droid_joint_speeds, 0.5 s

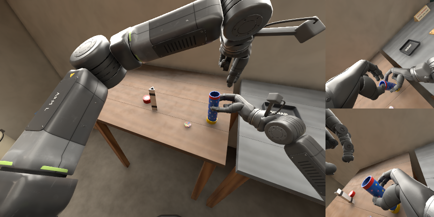R joints 54 31 -46 99 62 -34 69, 588 5 107, 0 94 -34, 100 0 1, 33, tips 15 22 124, 24 70 126, 6 70 126, -10 43 56, -22 42 51. L joints 113 16 -77 89 70 -89 60, 557 -18 242, -1 0 -100, -98 20 1, 14, tips 16 -32 123, 23 -61 124, 6 -63 124, -10 -40 65, -21 -39 59. Torso joints 179. Base. Head 23 36. Camera 159 33 483, 63 31 -71, 38 -92 -7

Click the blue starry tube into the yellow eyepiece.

[-0.10, 0.04, 0.02, -0.05, 0.30, 0.23, -0.23, 0.81, 0.000, 0.000, 0.000, 0.000, 0.000, 0.000, 0.000, 0.000, 0.000, 0.000, 0.000, 0.000, 0.000, 0.000, 0.000, -0.18, 0.11, 0.04, -0.11, 0.06, 0.29, -0.59, 0.77, -0.001, 0.000, 0.001, 0.003, 0.002, 0.000, 0.000, 0.001, 0.001, 0.000, 0.001, 0.000, -0.001, 0.000, 0.001, 0.000, 0.000, 0.000, 0.000, 0.00, 0.00]
